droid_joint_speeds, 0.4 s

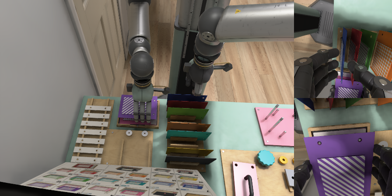R joints -17 5 -16 111 -6 -92 10, 348 -147 60, 2 0 -100, 98 20 2, 106, tips 0 -65 146, 23 59 147, 0 59 147, -23 59 147. L joints 81 13 -117 119 -66 -15 25, 285 30 166, -11 -2 -99, 97 20 -12, 15, tips 0 17 145, 23 -16 147, 0 -16 146, -23 -16 146. Torso joints 913. Base. Camera 793 0 783, -55 -17 -82, -26 96 -2

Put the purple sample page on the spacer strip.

[0.00, 0.00, 0.00, -0.07, -0.01, 0.06, -0.01, 0.28, 0.000, 0.000, 0.000, 0.000, 0.000, 0.000, 0.000, 0.000, 0.000, 0.000, 0.000, 0.000, 0.00, 0.00, 0.00, 0.00, 0.00, 0.00, 0.00, 0.88, 0.000, 0.000, 0.000, 0.000, 0.000, 0.000, 0.000, 0.000, 0.000, 0.000, 0.000, 0.000, 0.000, 0.000, 0.000, 0.000]
